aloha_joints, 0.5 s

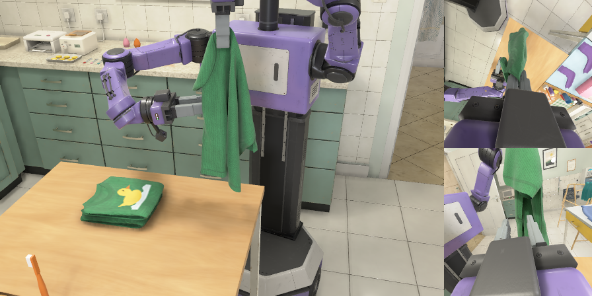R joints 85 44 89 90 28 -78 -76, 478 -13 1086, -36 93 13, 93 36 0, 37. L joints 138 9 76 54 13 -149 -132, 490 55 1257, 0 0 -100, 87 50 0, 7. Torso joints 691. Base. Camera 1318 470 1504, -78 -40 -49, -45 90 -2
[2.405, 0.152, 1.320, 0.935, 0.228, -2.592, -2.300, 0.07, 1.480, 0.762, 1.561, 1.562, 0.495, -1.359, -1.323, 0.40, 0.691, 0.000, 0.000, 0.000]

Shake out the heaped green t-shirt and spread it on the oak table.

[2.405, 0.152, 1.320, 0.935, 0.228, -2.592, -2.300, 0.00, 1.492, 0.755, 1.554, 1.648, 0.451, -1.201, -1.391, 0.40, 0.691, 0.000, 0.000, 0.000]
